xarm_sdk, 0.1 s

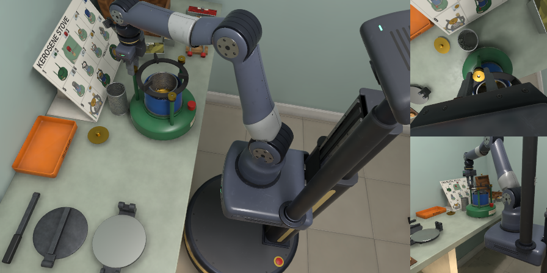R 534 -188 235, 0 0 -100, -16 -99 0, 26. Base. Camera 266 554 1035, 0 -54 -84, -99 -13 9
arm.set_servo_cartesian([534.3, -187.7, 235.0, -179.9, -0.2, -9.2])
arm.set_gripper_position(203)
base.move(0.0, 0.0, 0.0)

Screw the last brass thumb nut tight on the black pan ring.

arm.set_servo_cartesian([534.1, -187.7, 234.5, -179.9, -0.2, -2.9])
arm.set_gripper_position(179)
